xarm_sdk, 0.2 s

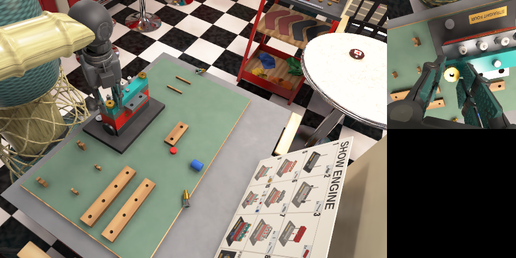R 550 17 182, 0 0 -100, 43 90 0, 30. Base. Camera 970 -282 724, -27 54 -80, 82 56 10
arm.set_servo_cartesian([550.2, 16.7, 181.7, -179.9, 0.2, 154.3])
arm.set_gripper_position(228)
base.move(0.0, 0.0, 0.0)

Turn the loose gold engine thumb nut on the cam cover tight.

arm.set_servo_cartesian([550.7, 16.6, 179.8, -179.9, 0.1, 164.0])
arm.set_gripper_position(18)
base.move(0.0, 0.1, 0.0)
